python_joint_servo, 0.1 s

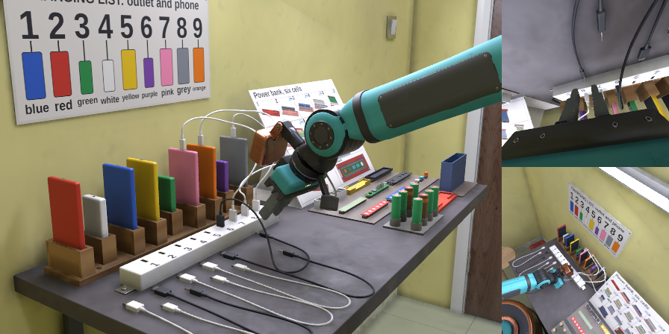R joints -5 -13 126 -2 27 2, 636 47 60, 64 4 -77, -7 100 -1, 23. Base. Camera -55 753 384, 71 -67 -23, -69 -73 -1
arm.servo_j([-0.088, -0.225, 2.204, -0.035, 0.466, 0.042])
arm.gripper.move(0.023)
base.move(0.000, 0.000, 0.000)

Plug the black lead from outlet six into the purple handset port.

arm.servo_j([-0.081, -0.226, 2.219, 0.015, 0.428, -0.021])
